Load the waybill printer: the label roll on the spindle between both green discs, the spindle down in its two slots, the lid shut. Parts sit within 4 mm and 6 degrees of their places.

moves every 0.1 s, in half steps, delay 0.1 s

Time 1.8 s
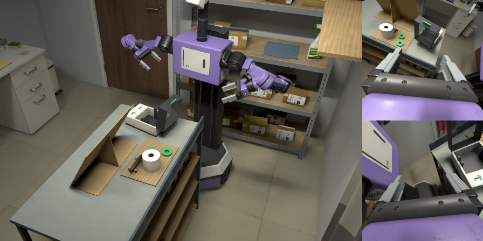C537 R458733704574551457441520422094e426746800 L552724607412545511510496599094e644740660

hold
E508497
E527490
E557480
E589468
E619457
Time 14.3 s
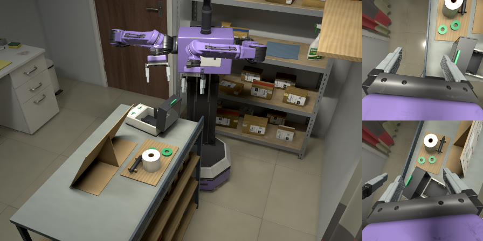C537 R473710614509582443401501486094e408687699 L518721607498589454412520542094e600684649

B500500584
B500500586
B500500588
B500500590
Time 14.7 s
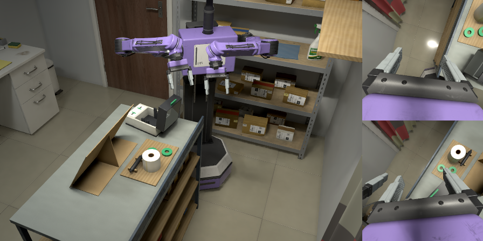C537 R505710603522582447407501463094e421687669 L550721606509589454404520520094e620684667

L502500500500498500500 B500500590
B500500590
B500500590
R500500500 L500498502500500500500 B500500590
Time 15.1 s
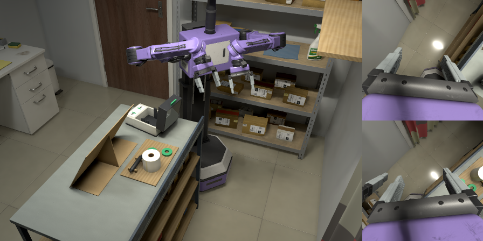C537 R540710599535582454420501440094e442687642 L583722614521589458402520494094e635684690

B500500589
B500500588
B500500586
B500500584
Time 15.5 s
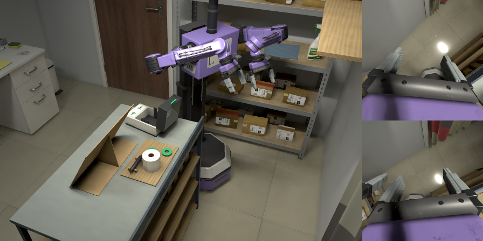C537 R575710605545582465438501422094e469687621 L613721630531589465407520469094e644684717

B500500581
B500500578
B500500575
B500500571
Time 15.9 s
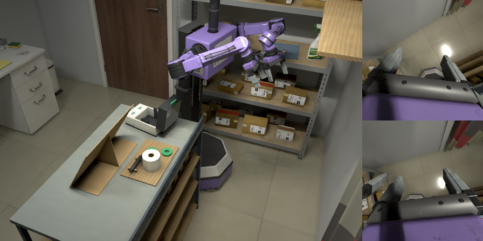C537 R605710617552582476458501409094e498687608 L636721651538589473417520448094e645684743

L499500499 B500500567
B500500563
B500500559
R497500500 B500500554
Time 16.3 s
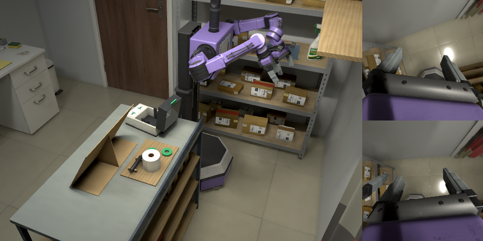C537 R627710633556582487477501403094e524687603 L651721672542589481428520433094e642684764

B500500549
B500500544
B500500538
B500500532
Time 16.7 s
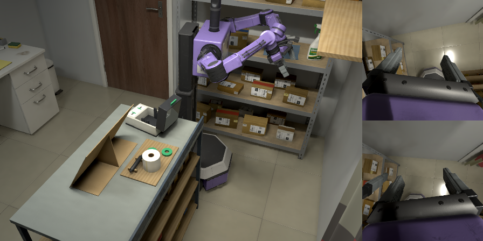C537 R641710648557582495491501400094e544688603 L659721689545589488439520423094e637684779

L499500498 B500500527
B500500521
R499498498 B500500515
R497498497 L499498498500502500500 B500500509
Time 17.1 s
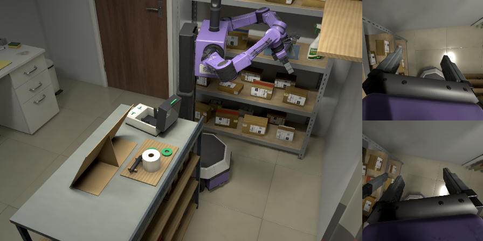C537 R648710657557582500499501400094e555688604 L662721699546589491445520419094e633684787

B501500503
R497500499 B503500496
L499500498 B507500489
R502502499 B511500482
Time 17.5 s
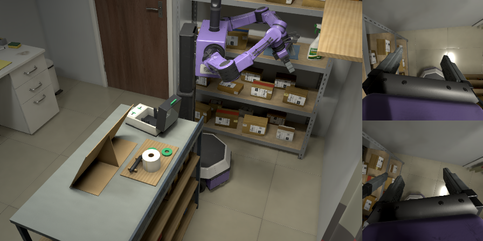C537 R649710658558582501501501400094e556688604 L663721701546589492446520418094e633684788

B516500476
R503502497 B521499470
B525499464
L501502497 B529499458
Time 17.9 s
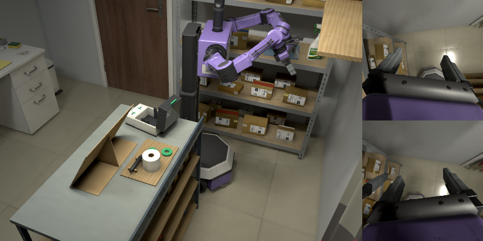C537 R650710649558582497494501400094e554688602 L667721691545589489441520422094e642684781

B533499453
R499500498 B537498447
B540498441
B544497437
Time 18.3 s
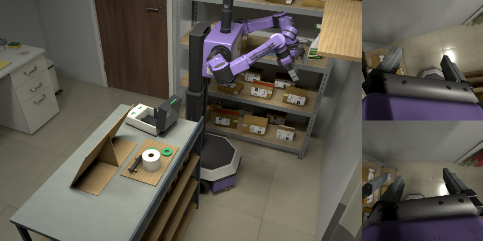C537 R650710632557582489481501402094e549688598 L672721671543589483431520431094e660684763

B547497433
L499500498 B550497429
B552496426
L499500499 B555496421
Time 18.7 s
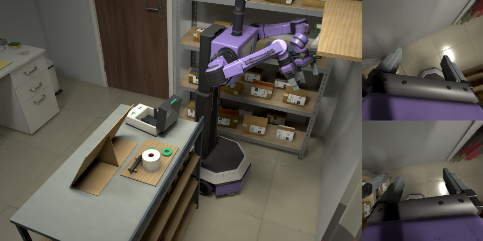C537 R646710607554582479462501407094e540688593 L676721641539589475419520445094e681684734

R497500497500502500500 B557496419
B559495417
L500500497 B560495414
B561495413
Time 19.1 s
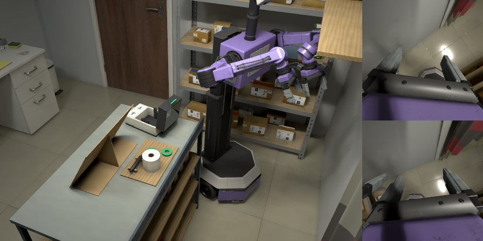C537 R635710578547582466441500419094e529688590 L672721605532589466408520466094e699684693

B561495413
B562494411
B562494412
B562495414
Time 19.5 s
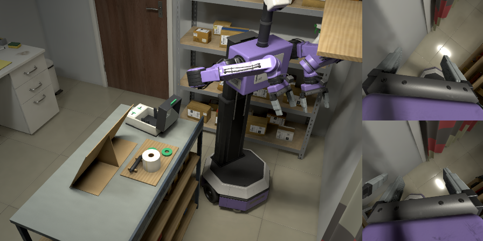C537 R616710551536582456422500437094e516688589 L658721567522589459402520491094e707684646

B561495415
B560495414
B558495415
B557495419
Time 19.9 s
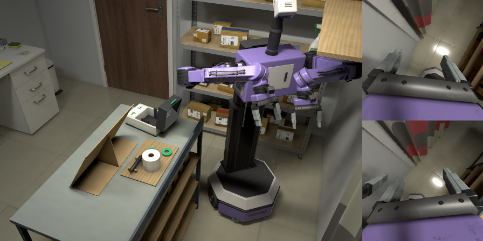C537 R591710529524582448409500459094e504688592 L636722534511589455403520515094e703684598

R498500502 B555495422
B553495426
B550496430
B547496434
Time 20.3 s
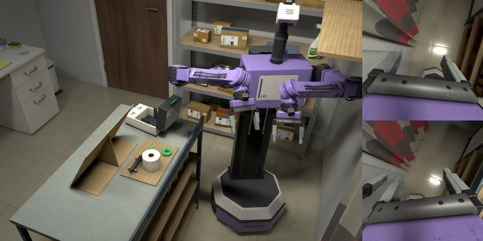C537 R563710516511582444402501481094e493688597 L608722510501589454410520538094e688684557

B544496438
B541497443
B537497451
R502500499 L503498501 B533497456
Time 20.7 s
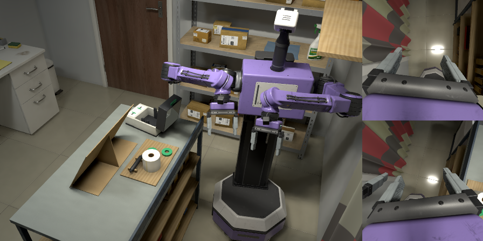C537 R539710510500582443400501500094e486688603 L582721496492589454418520554094e670684527

B530498462
R503498501 L504498503 B526498469
B521499475
B516499481
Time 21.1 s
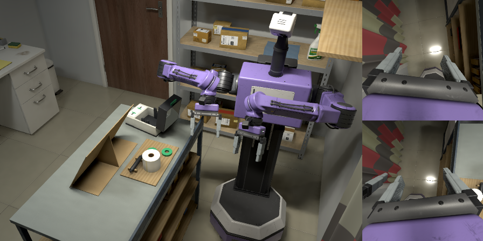C537 R522710509493582443401501513094e482688608 L563721489486589456426520564094e654684508

R504498502500498500500 B512499486
L504498502 B508499490
hold
B506499498
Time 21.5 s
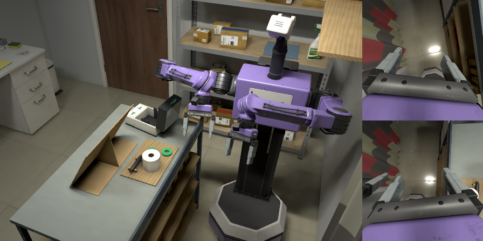C537 R516710508491582443401501517094e480688609 L556721487484589457429520568094e647684501

R503498501 B514499497
B527499498
B538499504
B548500507
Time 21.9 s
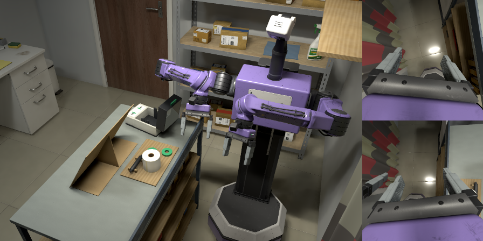C537 R513709506489582443402501519094e478688606 L552721484483588456431520569094e643684495

B556500508
B563501507
B567501505
B569501504
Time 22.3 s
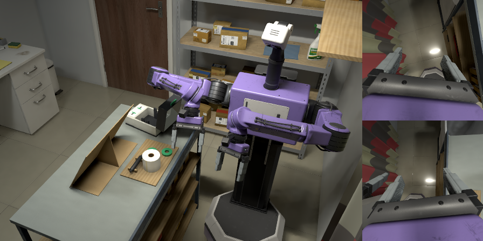C537 R504710484489582444402501520094e470688586 L543721462482589457431520570094e635684474

B569502503
B566502503
B561502500
B554502498
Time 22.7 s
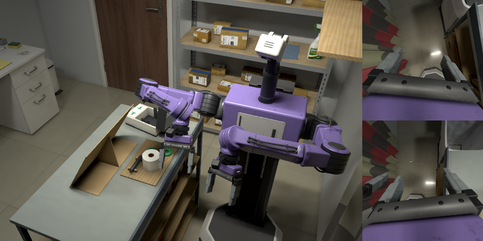C537 R493711457490582444402501519094e460688559 L532722435483589457431520569094e625684448

B546502498
B536502497
B524502496
B512502496
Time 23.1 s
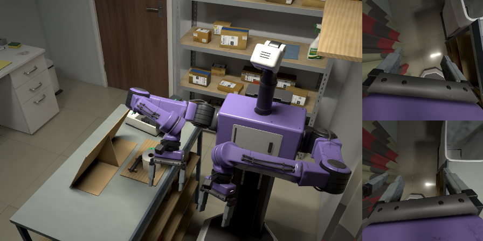C537 R486711439490582444402501519094e453688541 L525722417483589457431520570094e617684429

B503502494
B500502490
B499502483
B500502476
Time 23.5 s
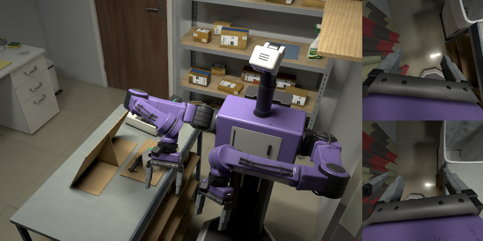C537 R484710438488582444402501521094e452688540 L523721415482589457432520571094e615684426

R496502498 B500502468
B500502460
B500502452
L499498506 B500502447
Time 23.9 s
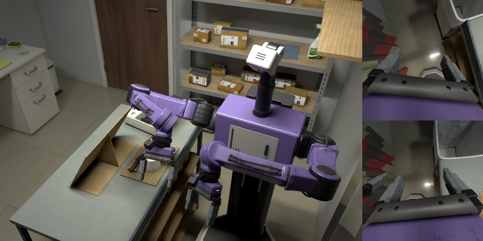C537 R476710447484582445404501529094e453688552 L513722421478589459438520576094e605684424

R500500503 B500502441
B500502435
B500502429
R500500503 L499500502 B501502425
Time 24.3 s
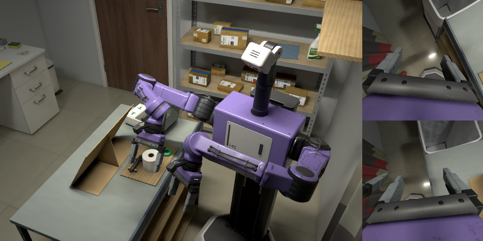C537 R464710467475582449411501545094e459688574 L495721435472589463452520585094e587684422

R500498503500502500500 B501502421
R501498503 B501502418
B500502415
B501502414
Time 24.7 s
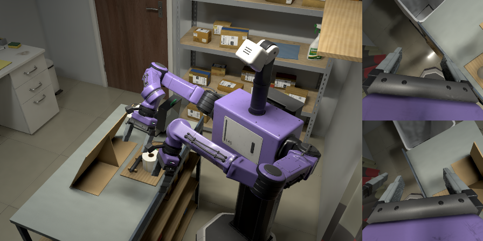C537 R452710496464582456424501564094e472688602 L476722458464589471473520594094e563684425

L501498503 B501502412
B501502412
B500502412
B501502414
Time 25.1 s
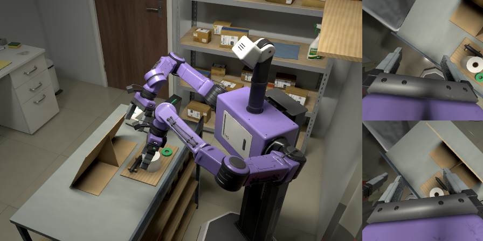C537 R448710531454582466442501582094e493688628 L461721488458589480497520598094e537684434

B501502416
B501502419
B501502422
L502500498 B501502427
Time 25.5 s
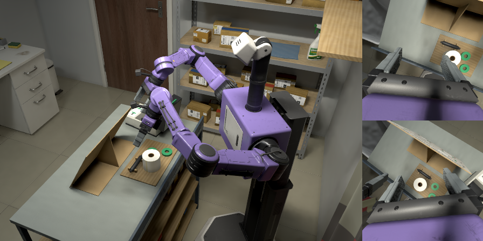C537 R452710565447582479464501593094e520688648 L455721520455589491521520596094e515684449

B501502431
B502502437
B502502443
R499500496 B502503448
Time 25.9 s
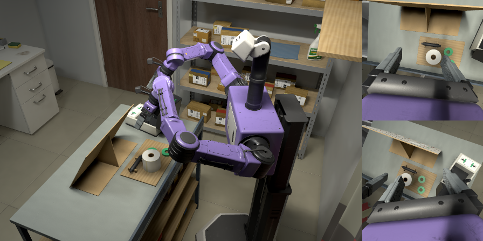C537 R462710591444582490483501599094e545688659 L456721547454589500540520590094e500684465

B502503454
R499500498 L499498498 B502503462
B502503469
L499500496 B502503478
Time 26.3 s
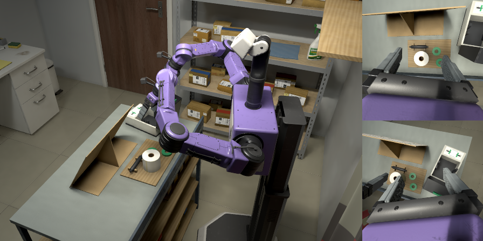C537 R471710607443582497497501600094e562688663 L459721564454589507551520583094e492684477

R499500496 B502503486
R498500496500498500500 L498500496 B502503493
R498500496
hold
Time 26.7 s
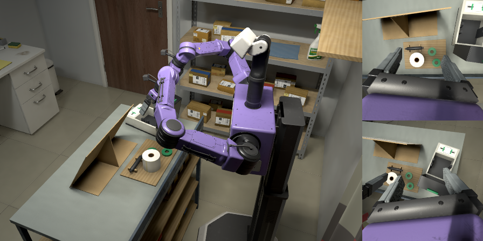C537 R475710612443582500501501600094e568688664 L460721569454589509555520581094e489684481

hold
hold
L498508494498504501460 B500500500
L495516489496510502460
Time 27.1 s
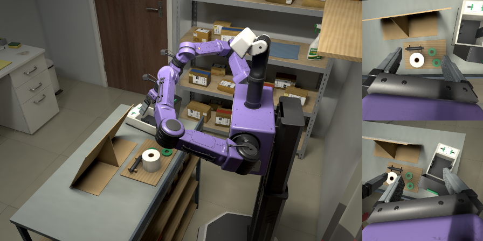C537 R474710612443582500501501600094e568688664 L460721569454589509555520581094e489684481

L488534477492520501460
L482548468488530503464
L477562460484536503500
L475568456484540503500
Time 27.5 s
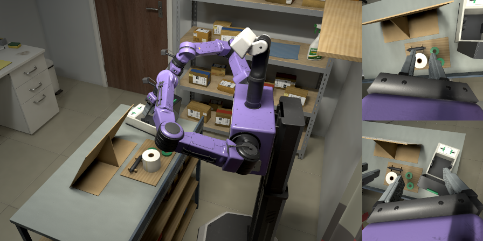C537 R475710612443582500501501600094e568688664 L458726567455589510562524574020e488686478

L476572454482542503500
L475572452482544503500
L475572452482544503500
L475572452482544503500
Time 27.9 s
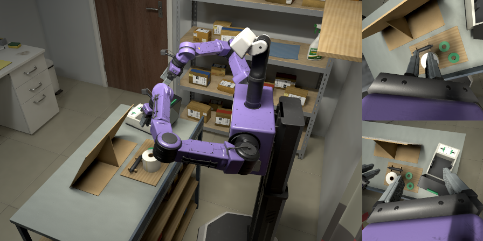C537 R474710612443582500501501600094e568688664 L454738559455589512578532554020e487691469

L475574452482544503500
L475574452482544503500
L475572452482544503500
L475572452482542503500
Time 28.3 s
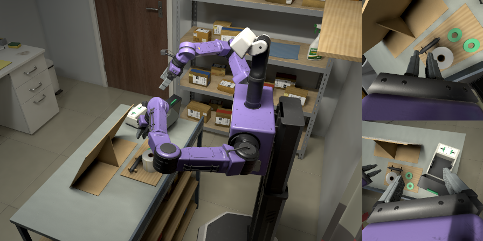C537 R474710612443582500501501600094e568688664 L450750551457589514588538529020e487696461

L475572452482542503500
L474572454482544503500
L473572453482544503500e506532469
L473574453482544503500
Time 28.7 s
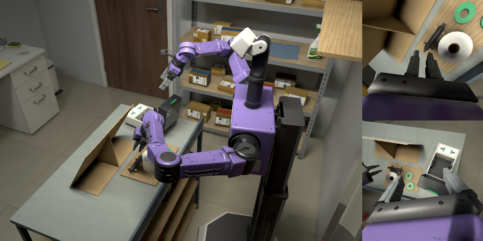C537 R474710612443582500501501600094e568688664 L445762543459590515591542501020e488700454

L475574456482540503500
L475574461484536503500
L474570474488528503500
L476566484492518501500
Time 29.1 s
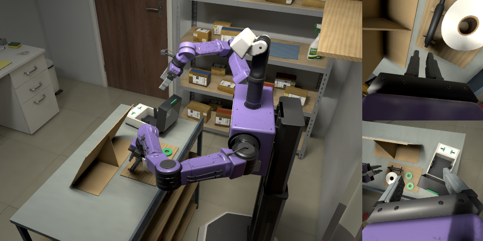C537 R474710612443582500501501600094e568688664 L441775536461591515587542475020e489705450

L479552496496510502500
L485538500
hold
L498508501
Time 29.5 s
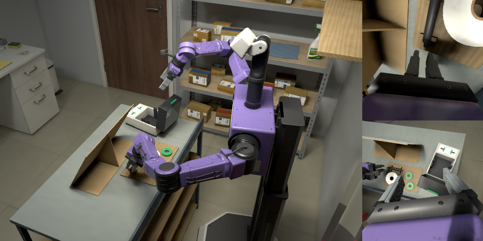C537 R474710612443582500501501600094e568688664 L437785534461591515584541466020e489709451

hold
hold
L501508502
L500516504
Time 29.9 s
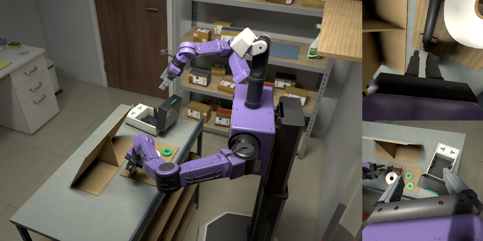C537 R474710612443582500501501600094e568688664 L437786534461591515584542466020e489710452

L497528508
L495534509
L490538508
L488536507
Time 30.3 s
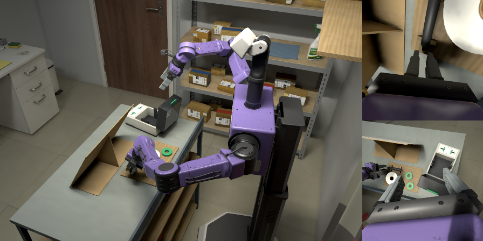C537 R474710612443582500501501600094e568688664 L436790535461591515584542466020e488712453

L489530505
L493522503
hold
L498504501
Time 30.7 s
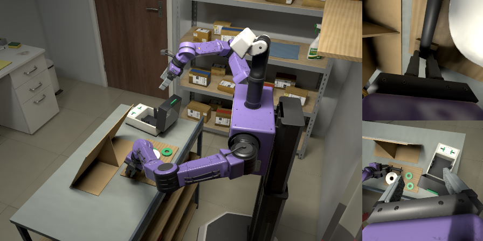C537 R474710612443582500501501600094e568688664 L435795536461591515584541466020e488715456

hold
L500500500500500500480
hold
hold
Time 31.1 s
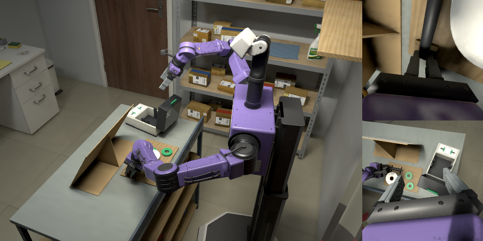C537 R474710612443582500501501600094e568688664 L434796536461591515584542466015e488715456

hold
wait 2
L500490500
L501480502502500499500
L501466508507502495500
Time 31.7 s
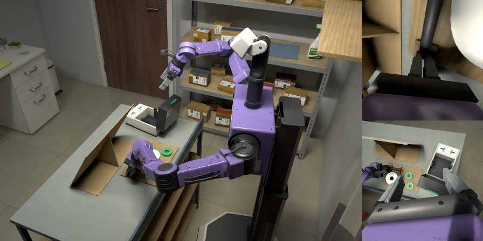C537 R474710612443582500501501600094e568688664 L434795536461591515584542466010e488715456

L501456519512502493500
L502450536521504487500e502500490
R499502498500500500481 L503452549530506483500
R498508490500498500500 L505454559535508479500
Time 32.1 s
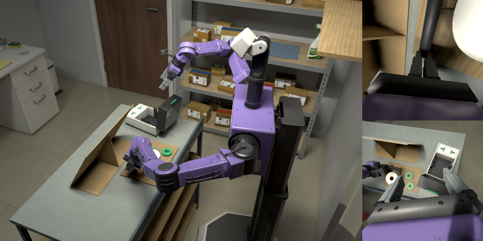C537 R474710612443582500501501600094e568688664 L435789539465591521586540468010e488713455

R494518476500496500500 L505456563538508477500
R487536453500490500500 L507456562540506477500
R480552432500486500500 L510456559542506476500
R477568414500482500500 L517456545542508476500
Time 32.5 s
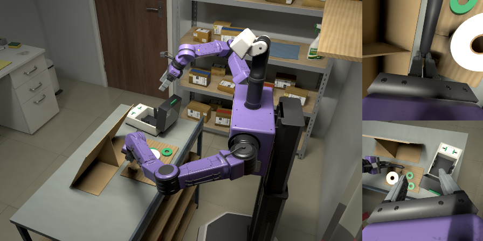C537 R473713609443582498498501600075e566688664 L436781549478589541589535472010e488716455

R476578406500480500500 L525456529542508476500
R482588406501478502500 L538456508542508476500
R491596413501478502500 L548454495542506476500
R505608424499478503500 L555452486542508476500
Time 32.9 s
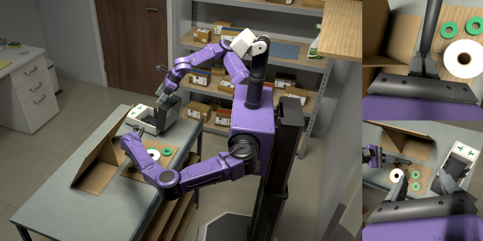C537 R469725594443582493488500599075e556686661 L439774555492578561593529476010e490721452

R514616435498478501500 L558452482542508476500
R521622441498478501500 L557456480542508476500
R524622444500478500500 L555460477539508475500
R530622453500478500500 L548470469539508475500
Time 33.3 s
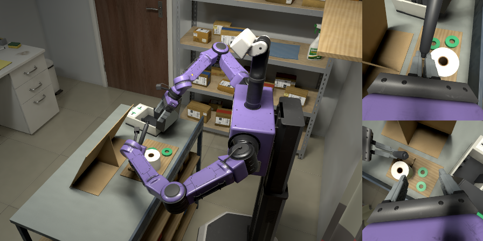C537 R471744582444582486475500597075e549690659 L449766553504562579595521478011e495727441

R535620466500478500500 L542482461539508475500
R547614487498478501500 L534496453542508476500
R557610506498478501500 L528506447542508476500
R558602519500480500500 L523512442542508476500
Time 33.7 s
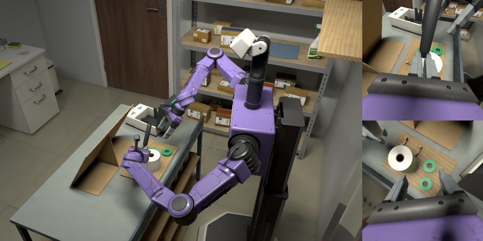C537 R476765576447582479463500593075e545697658 L456762546515541590597513478011e502733434

R548596521500482500500 L523514442540508477500
R527584512500488500500 L522516443538508477500
R505572502500492500500 L519514447536508478500
R494552496 L514510457529506481500
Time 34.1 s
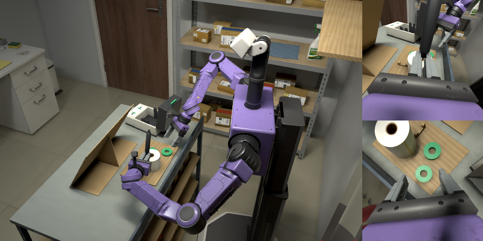C537 R484781579449582473453500589075e550705661 L460764537523516596597505476011e510740430

R489534494 L509506470521504487500
R491518495 L506504484
hold
hold
